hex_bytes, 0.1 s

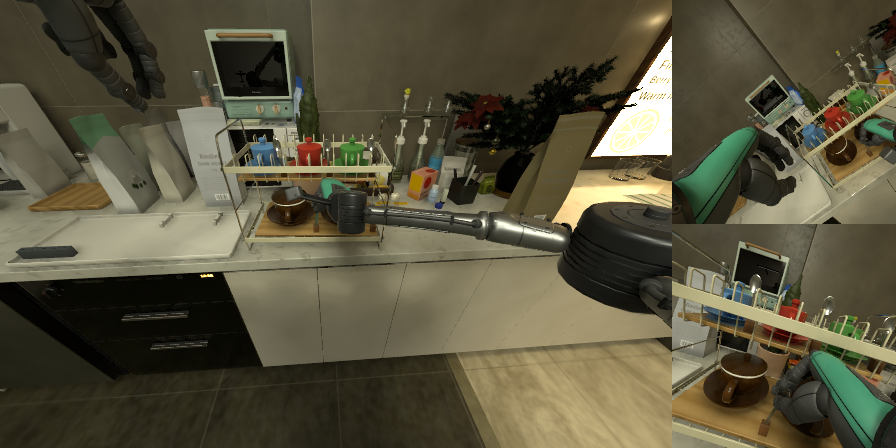R -48 309 510, -37 79 48, 10 -48 87, 0, tips 16 40 124, 25 51 126, 7 52 125, -10 43 56, -22 42 51. L -229 28 304, -1 93 37, -1 37 -93, 14, tips 15 -33 125, 24 -61 125, 6 -61 125, -10 -40 66, -21 -39 60. Base. Head 0 30. Camera 473, 0 58 81, 100 0 0

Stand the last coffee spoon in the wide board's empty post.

801801808800800800FF57FA7EC807800800800800800800800800800800800800800800800800800800DBE800800800800800800800800800800800800800800800800800800800800
